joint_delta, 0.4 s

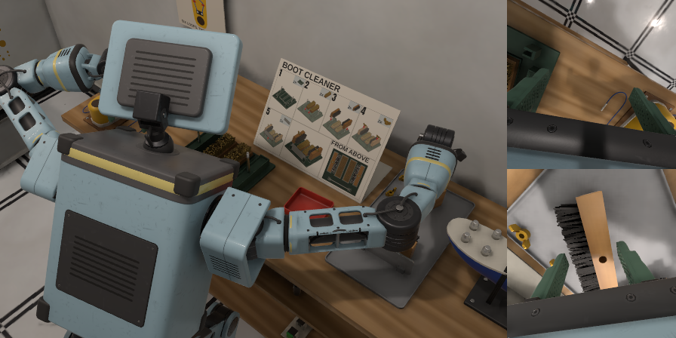R joints 132 69 -98 70 -87 89 39, 540 -580 831, 1 0 -100, -63 -78 -1, 66. L joints 152 68 -93 134 -66 99 -112, 358 281 947, -1 0 -100, 0 100 0, 110. Torso joints 290. Base. Camera -525 -587 1955, 62 31 -72, 43 -90 -3

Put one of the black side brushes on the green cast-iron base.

R479509497518500474510500 B500500500
